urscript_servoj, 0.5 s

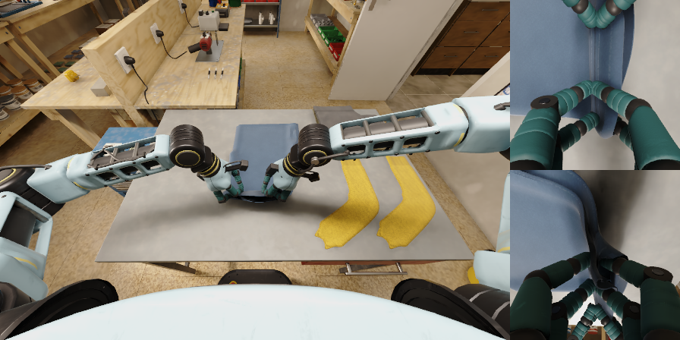R joints 109 40 -120 125 -87 47 81, 377 -48 198, 5 34 -94, -100 2 -5, 3, tips 19 -8 128, 19 11 128, -19 5 133, -19 -5 133. L joints 66 49 -76 126 76 -75 76, 376 62 198, 6 -34 -94, -100 -2 -5, 0, tips 19 2 132, 19 -8 133, -19 -2 126, -19 16 128. Torso joints 694. Base. Head 0 55. Camera 125 0 662, 57 0 -82, 0 -100 0
servoj([1.9068, 0.7020, -2.1013, 2.1779, -1.5217, 0.8270, 1.4063]) # right
rq_move(248) # right
set_thumb([0.019, -0.008, 0.128]) # right
set_index([0.019, 0.011, 0.128]) # right
set_middle([-0.019, 0.005, 0.133]) # right
set_ring([-0.019, -0.005, 0.133]) # right
servoj([1.1474, 0.8480, -1.3303, 2.2065, 1.3291, -1.3144, 1.3222]) # left
rq_move(255) # left
set_thumb([0.019, 0.002, 0.132]) # left
set_index([0.019, -0.008, 0.133]) # left
set_middle([-0.019, -0.002, 0.126]) # left
set_ring([-0.019, 0.016, 0.128]) # left
set_torso([0.694])
set_base([0.000, 0.000, 0.0000])
set_head([-0.0015, 0.9585])

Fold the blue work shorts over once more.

servoj([1.9132, 0.6673, -1.9700, 1.9296, -1.2522, 0.9855, 1.1402]) # right
rq_move(255) # right
set_thumb([0.019, -0.002, 0.125]) # right
set_index([0.019, 0.001, 0.124]) # right
set_middle([-0.019, -0.021, 0.118]) # right
set_ring([-0.019, 0.020, 0.118]) # right
servoj([1.2689, 0.7397, -1.2501, 1.9522, 1.5195, -1.4260, 1.1715]) # left
set_thumb([0.019, -0.014, 0.123]) # left
set_index([0.019, 0.018, 0.119]) # left
set_middle([-0.019, 0.003, 0.124]) # left
set_ring([-0.019, 0.010, 0.126]) # left
set_base([0.000, 0.000, -0.0002])
